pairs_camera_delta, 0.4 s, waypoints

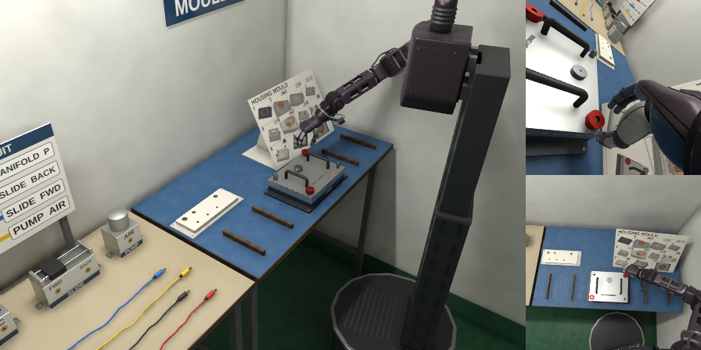R 170 -122 1877, -16 83 54, -89 11 -43, 39, tips 13 14 105, 20 65 106, 5 65 105, -8 34 55, -18 33 50. Base. Camera 1070, 0 -82 -57

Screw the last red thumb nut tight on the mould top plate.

position x=-1 y=+1 z=-6 rotation rx=+3.0 ry=-19.6 rz=-20.1 grip=-1 thumb thumb_x=-1 thumb_y=+0 thumb_z=+0 index index_x=+0 index_y=+0 index_z=-1 middle middle_x=+0 middle_y=+0 middle_z=+0 ring ring_x=-1 ring_y=+0 ring_z=+0 little little_x=+1 little_y=+0 little_z=-1 | base forward=+0 left=+0 turn_left=+0.0
